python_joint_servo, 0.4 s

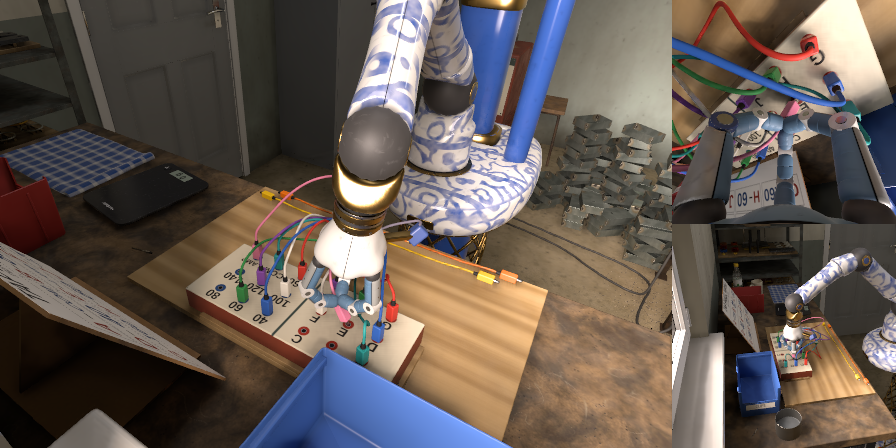R joints 0 42 16 79 -20 65 2, 593 55 87, -2 -14 -99, 94 33 -7, 1, tips 0 -9 133, 6 3 131, -8 6 133. Torso joints 576. Base. Camera 968 264 521, -71 -41 -58, -52 85 3
arm.servo_j([0.008, 0.732, 0.278, 1.381, -0.357, 1.126, 0.028])
arm.gripper.move(0.001)
arm.move_thumb(0.000, -0.009, 0.133)
arm.move_index(0.006, 0.003, 0.131)
arm.move_middle(-0.008, 0.006, 0.133)
torso.move(0.576)
base.move(0.000, 0.000, 0.000)

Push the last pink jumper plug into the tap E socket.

arm.servo_j([0.072, 0.723, 0.336, 1.402, -0.269, 1.071, -0.028])
arm.gripper.move(0.000)
arm.move_thumb(0.000, -0.001, 0.127)
arm.move_index(0.000, -0.001, 0.126)
arm.move_middle(0.003, -0.002, 0.124)
